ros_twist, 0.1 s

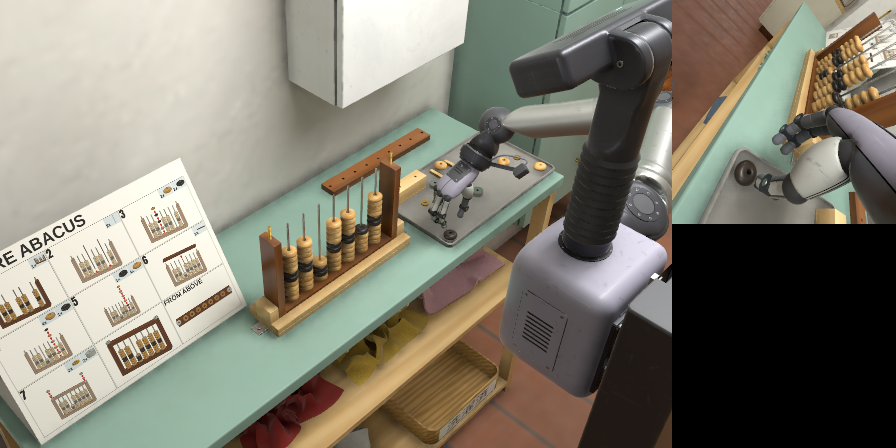R 422 -225 62, 0 0 -100, 22 97 0, 33, tips 12 17 105, 20 62 105, 5 62 105, -9 34 55. Base. Camera -266 753 1086, 54 -52 -66, -69 -72 0

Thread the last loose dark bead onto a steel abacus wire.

twist: {linear: {x: -0.002, y: -0.009, z: -0.013}, angular: {x: -0.01, y: -0.01, z: 0.08}}
gripper: {position: 0.032}
thumb: {thumb_x: 0.000, thumb_y: 0.000, thumb_z: 0.000}
index: {index_x: 0.000, index_y: 0.000, index_z: 0.000}
middle: {middle_x: 0.000, middle_y: 0.000, middle_z: 0.000}
ring: {ring_x: 0.000, ring_y: 0.000, ring_z: 0.000}
cmd_vel: {linear: {x: 0.000, y: 0.000}, angular: {z: 0.00}}
